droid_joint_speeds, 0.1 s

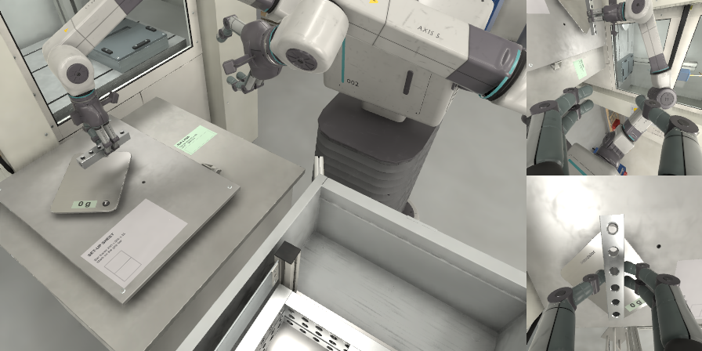R joints -29 135 5 68 -38 64 77, 651 -531 852, 0 0 -100, 0 100 0, 19, tips 0 -18 145, 12 18 146, -12 18 147. L joints 129 22 -82 93 145 -53 144, 523 -177 1166, -23 -83 -50, -13 -49 86, 59, tips 0 39 145, 12 -38 146, -12 -37 146. Torso joints 135. Camera 1008 244 1529, -56 -40 -73, -58 81 0

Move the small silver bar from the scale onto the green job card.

[0.90, -0.25, -0.51, 1.00, -0.46, -0.22, 0.38, 0.97, 0.000, 0.000, 0.000, 0.000, 0.000, 0.000, 0.000, 0.000, 0.000, 0.00, 0.00, 0.00, -0.01, 0.00, -0.01, 0.00, 0.53, 0.000, 0.000, 0.000, 0.000, 0.000, 0.000, 0.000, 0.000, 0.000, 0.000]
